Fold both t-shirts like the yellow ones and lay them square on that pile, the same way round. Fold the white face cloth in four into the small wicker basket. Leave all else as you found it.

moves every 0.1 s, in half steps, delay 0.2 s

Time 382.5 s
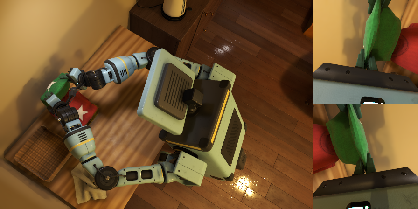C568 R412790393414546522459412524008e525776420 L398791370438545564540588476009e476778273

hold
hold
hold
hold
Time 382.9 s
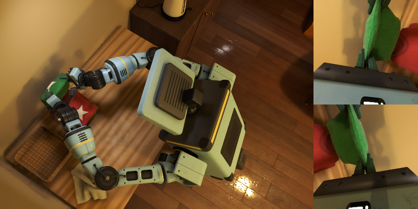C568 R412790393414546522459412524008e525776420 L398791370438545564540588476009e476778273

hold
hold
hold
hold
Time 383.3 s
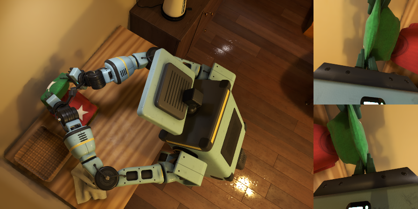C568 R412790393414546522459412524008e525775420 L398791370438545564540588476009e476778273

hold
R498504502 L496504501
R495510503 L494510501
R496514501 L496514501
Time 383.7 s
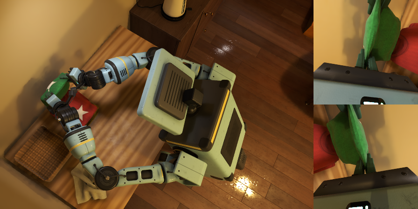C568 R412790393414546522459412524008e525775420 L398791370438545564540588476009e476778273

R496516501 L498516502
R500518500502500502500e499502504 L500518500
R502522498 L500520498
R504522499 L503522496
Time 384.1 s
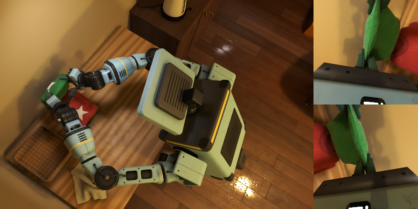C568 R411794393414546522459412524008e525777419 L397794370438545564540588476009e476780274

R505524497 L507524497502502500500
R509524496 L509522496
R514522492502500502500 L512520492502500502500
R518520491 L518520489
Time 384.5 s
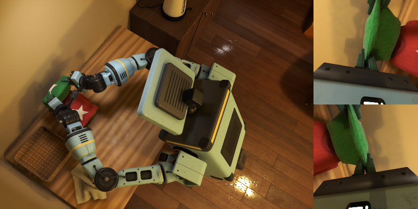C568 R412799392414545523460411523008e525778421 L398799370439545565540589477009e476782272

R523520488 L523520488502500502500e508502471
R525522486502500500500 L525518484e508502471
R527522485502500502500 L528518483502500502500
R528522483502500502500 L526522483
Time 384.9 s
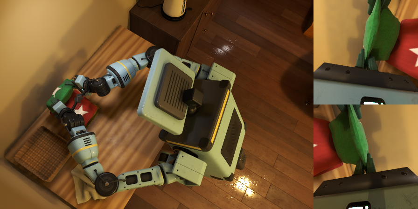C568 R416803390413544523461411523008e525780424 L402803367438544565539589477009e476784268

R525522484 L525522484502500502500
R523522488502500502500 L525522486
R525524488502500502500 L523524486502500502500
R525526486502500502500e499504504 L523524486504500503500
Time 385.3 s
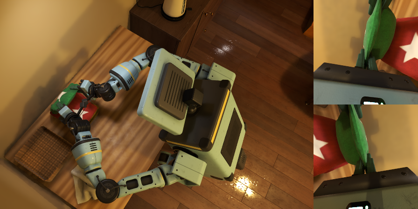C568 R422808387413543523462410522008e526781427 L408808363437542565538590478009e478787261

R523526486504500503500 L525524486504500503500
R523524488504500503500 L523524486
R523524488502500502500 L523524488503500505500
R520526490501500504500 L520526490
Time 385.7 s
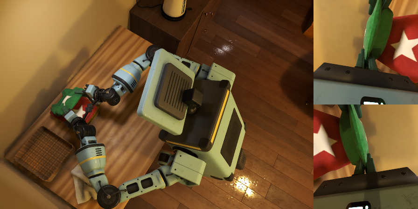C568 R427813384412540524464409521008e526783428 L413813360436540566536591479009e480791256

R520526490503500505500 L518526489504500503500
R518526489 L518524489504500503500
R516526491504500503500 L518524489501500504500
R516524491503500505500 L516524491501500504500
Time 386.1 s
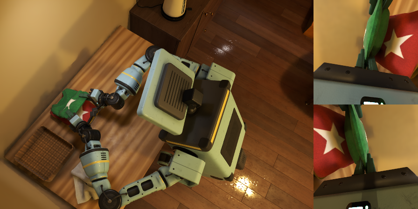C568 R431819381411538524466408520008e526786429 L418819358436538566534592481009e481796251

R516524491 L514526492503500505500
R516524491502500502500 L514524492e508516489
R514524492504500503500 L514522492504500503500e508512489
R511520494503500505500 L511520494
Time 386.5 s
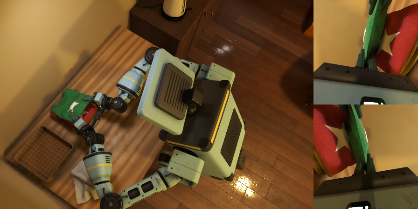C568 R435824379410536525468407519008e525789429 L421824356434535567531593482009e483801248

R509520496 L509522494502500502500
R507518497502500502500 L507518495
R507518497 L507516497502500502500
R505516497e499502496 L505514497
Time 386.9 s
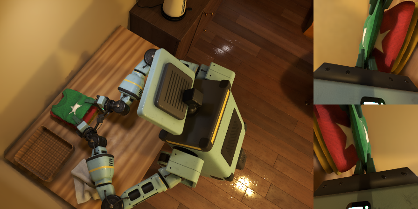C568 R437829378409533525470406517008e525792429 L424829354434533567530594483009e485804246

R505514497502500502500 L503516496502498502500
R503512496 L503514496
R502512498 L502512498
hold
